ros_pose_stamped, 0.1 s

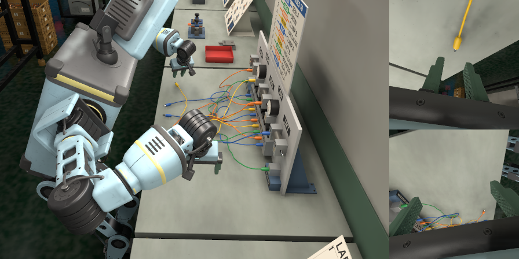R 406 -342 240, 0 33 -94, -100 1 0, 110. L 324 534 76, -20 45 -87, -92 -39 1, 32. Base. Camera 387 -1042 912, 2 80 -60, 100 0 2
right_pose: {position: {x: 0.4061, y: -0.3423, z: 0.2400}, orientation: {x: -0.694, y: 0.701, z: 0.118, w: 0.118}}
right_gripper: {position: 0.1096}
left_pose: {position: {x: 0.3238, y: 0.5338, z: 0.0760}, orientation: {x: -0.805, y: 0.535, z: 0.218, w: 0.137}}
left_gripper: {position: 0.0317}
base: {forward: 0.0000, left: 0.0000, turn_left: 0.000}

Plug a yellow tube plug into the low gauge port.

right_pose: {position: {x: 0.4062, y: -0.3424, z: 0.2400}, orientation: {x: -0.694, y: 0.701, z: 0.118, w: 0.118}}
left_pose: {position: {x: 0.3202, y: 0.5382, z: 0.0550}, orientation: {x: -0.809, y: 0.527, z: 0.220, w: 0.135}}
base: {forward: 0.0000, left: 0.0002, turn_left: 0.000}
